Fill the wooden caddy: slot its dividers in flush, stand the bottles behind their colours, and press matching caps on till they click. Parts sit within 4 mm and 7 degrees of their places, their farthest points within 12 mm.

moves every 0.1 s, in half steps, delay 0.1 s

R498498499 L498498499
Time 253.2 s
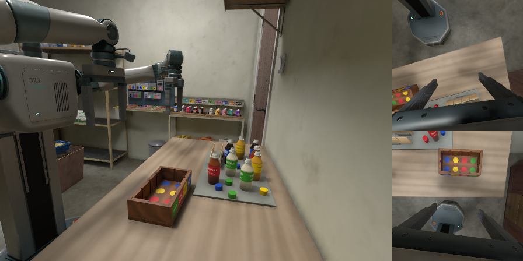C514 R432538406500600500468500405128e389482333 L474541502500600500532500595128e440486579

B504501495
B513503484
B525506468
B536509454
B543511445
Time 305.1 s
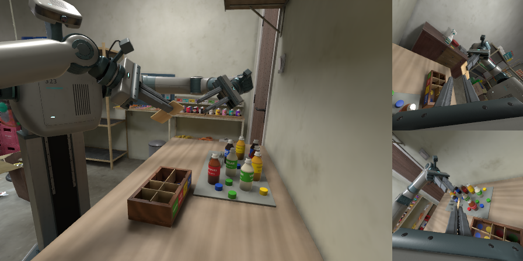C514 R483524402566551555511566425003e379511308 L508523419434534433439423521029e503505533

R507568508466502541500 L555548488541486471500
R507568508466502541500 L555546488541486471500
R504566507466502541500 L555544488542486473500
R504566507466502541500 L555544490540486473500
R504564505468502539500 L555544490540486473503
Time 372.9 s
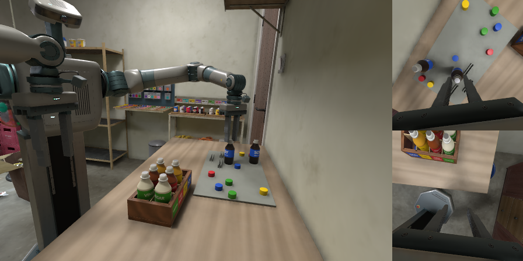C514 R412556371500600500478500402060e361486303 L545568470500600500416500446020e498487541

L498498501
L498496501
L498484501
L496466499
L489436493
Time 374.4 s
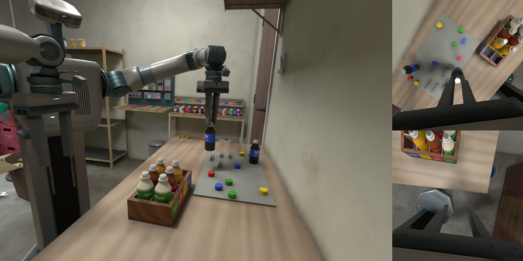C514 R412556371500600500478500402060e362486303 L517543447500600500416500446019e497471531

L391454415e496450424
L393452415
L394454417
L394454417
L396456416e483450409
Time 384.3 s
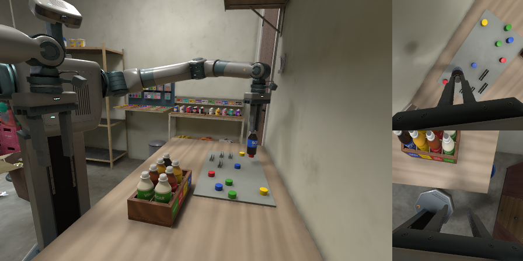C514 R412556371500600500478500402060e361486303 L568552468501600500416501446019e502480524

L381456416e489462499
L379458415e491464490
L379458415e492464481
L378458413e493464471
L378458413e494462464
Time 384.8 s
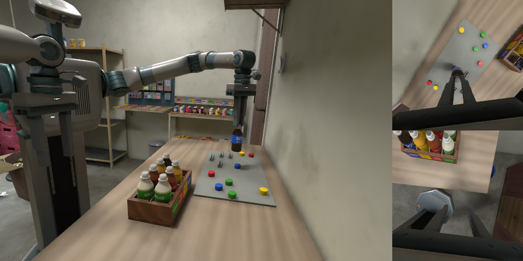C514 R412556371500600500478500402060e362486303 L544544451501600500416501446019e500472524

L379460415e493460456
L379458415e493458450
L379458417e492458444
L379458415e490458438
L381460416e488456433
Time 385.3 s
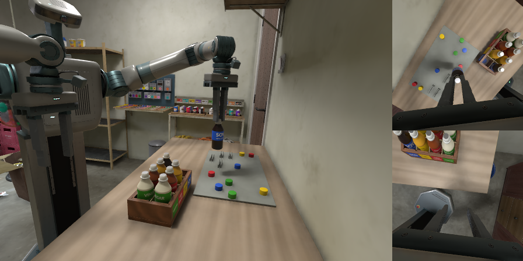C514 R412556371500600500478500402060e362486303 L521536434501600500416501446019e498463515

L381460416e487456427
L381462416e483456422
L385476421e483464422
L397492428e485472423
L424512449
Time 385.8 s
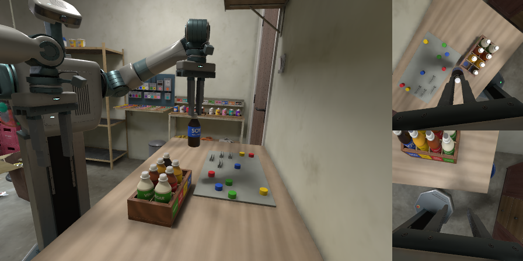C514 R412557371500600500478500402060e362486303 L499530419501600500416501446019e495456503

L456526471
L480528489
L493520498
hold
L499504502
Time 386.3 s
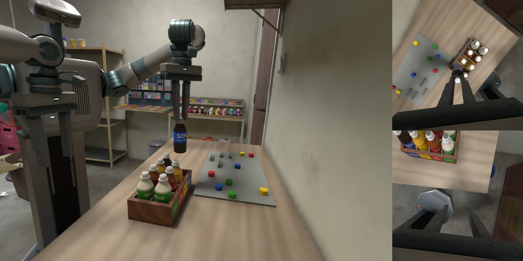C514 R412556371500600500478500402060e362486303 L490534412500600500416500446019e494455496

hold
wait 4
L499498502
hold
hold
L501516502
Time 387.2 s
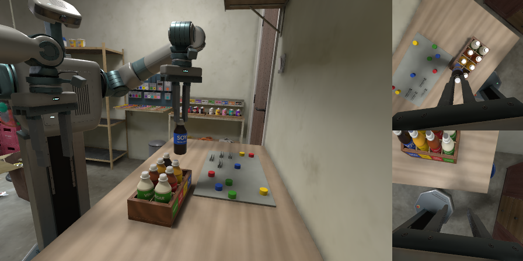C514 R412556371500600500478500402060e361486303 L490535412500600500416500446019e495455496

L500536500
L500568500
L500590500
L498594501e520544482
L498586501e518540482
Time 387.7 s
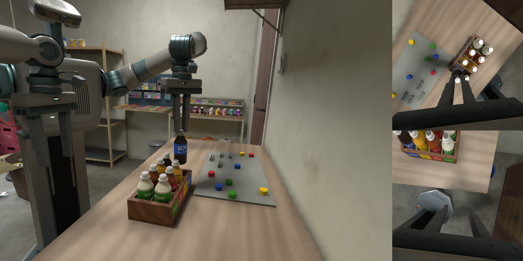C514 R412557371500600500478500402060e361486303 L490548412500600500416500446019e498461494

L498580501e516536483
L498578501e516538483
L498570501e514536483
L497558503e511530486
L499538502
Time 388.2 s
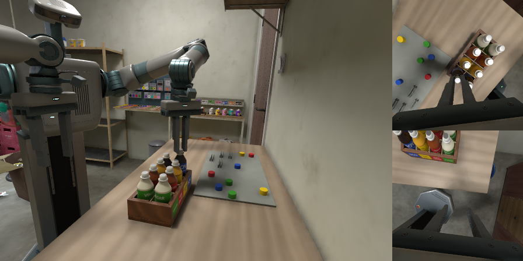C514 R412557371500600500478500402060e361486303 L490564412500600500416500446019e500468491

L499526502500500500516
hold
L498506501
hold
hold
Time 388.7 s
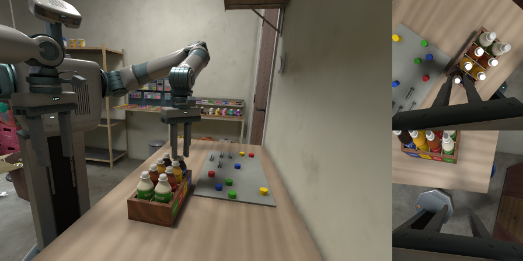C514 R412556371500600500478500402060e361486303 L490567412500600500416500446035e501470491

hold
hold
L499482502
L502468501
L527460494
L556466485500500500503
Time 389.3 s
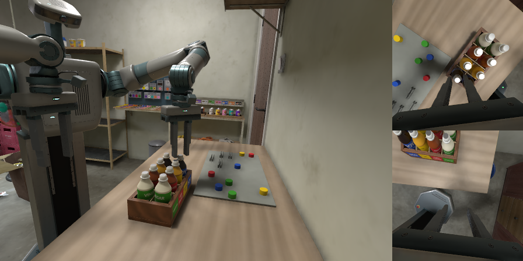C514 R412556371500600500478500402060e361486303 L491565411500600500416500446035e501469491

L587496476
L608528470
L619552465e515556458
L625562465e513562452
L625564465
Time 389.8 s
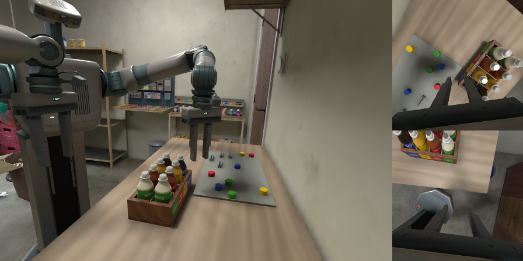C514 R412556371500600500478500402060e361486303 L512569405499600500416499446038e503476486

L623566466
L614572468
L596578473
L568572482
L537558491
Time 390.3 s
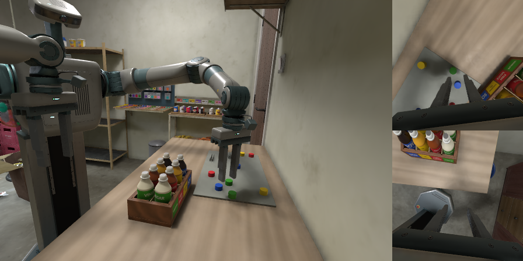C514 R412557371500600500478500402060e362486303 L533582399499600501416499446038e504488477

L516538497
L504522499
L500512500
hold
hold
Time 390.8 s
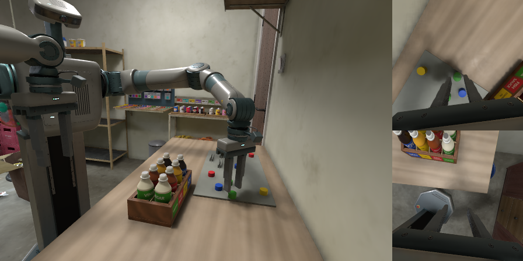C514 R412556371500600500478500402060e361486303 L536589398500600500416500446038e504495473

hold
hold
L501512502
L502524499
L500534500
L500532500
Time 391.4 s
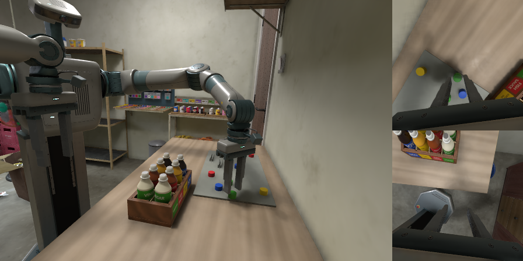C514 R412556371500600500478500402060e361486303 L536591398500600500416500446038e504496473

hold
L499510502
hold
L499500502500500500462
hold
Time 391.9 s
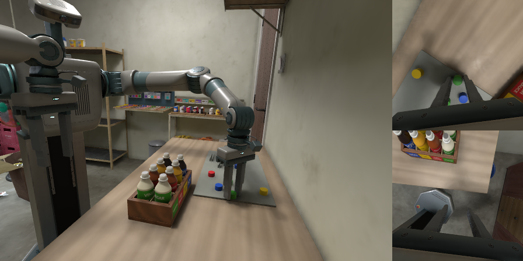C514 R412556371500600500478500402060e361486303 L536595398500600500416500446038e504499472

L498498501
hold
L498496501
L498482501
L494464500
L473436493
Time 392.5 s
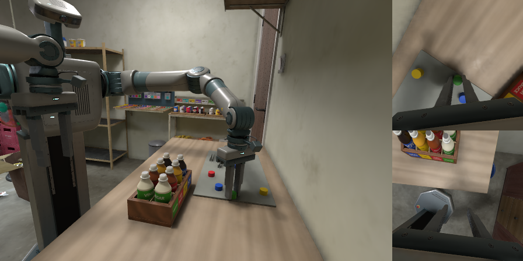C514 R412557371500600500478500402060e361486303 L536594398500600500416500446027e504498472

L446414487e492440502
L415406475e488430495
L392412467e483428491
L378420463
L372422463
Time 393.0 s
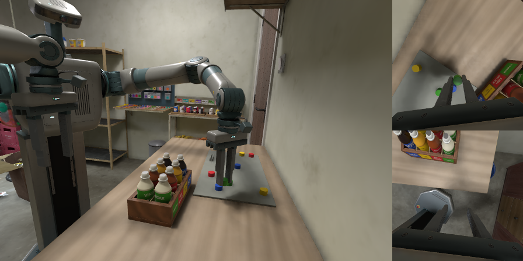C514 R412556371500600500478500402060e361486303 L525580394500600500416500446027e503487473

L370424461
L370422461
L370424461
L372424461
L372424461e460440456
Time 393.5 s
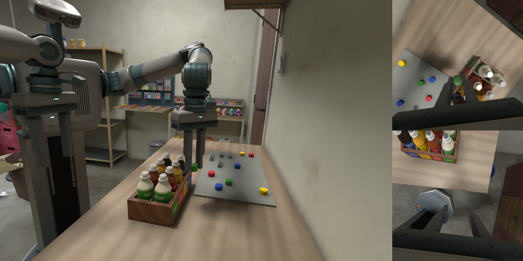C514 R412556371500600500478500402060e362486303 L497563385501600500416500446027e496471467

L372428463
L375442464
L386464467
L418496476
L452520487
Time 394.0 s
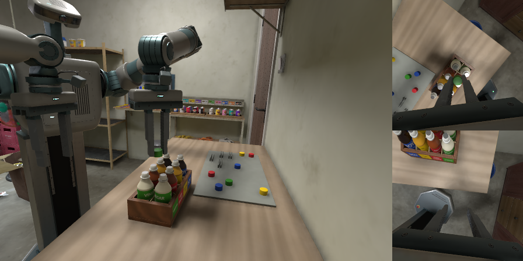C514 R412556371500600500478500402060e362486303 L475552378501600500416501446027e489462459

L480526497
L494520502
L499510502
L499504502
L499502502
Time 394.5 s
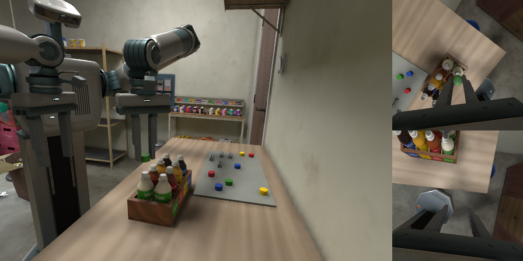C514 R412557371500600500478500402060e362486303 L469556376500600500416500446027e488463456

hold
hold
hold
L500506500
L500514500
L499528498
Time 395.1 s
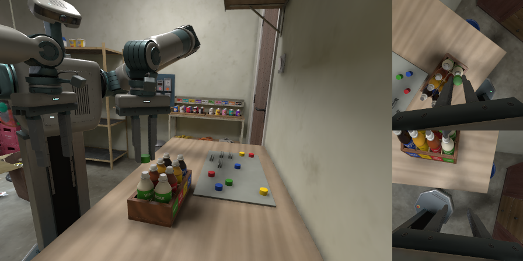C514 R412556371500600500478500402060e361486303 L469556376500600500416500446027e488464455

L500536500
L501536502
L499532502498500499500
L499526502
L499524502
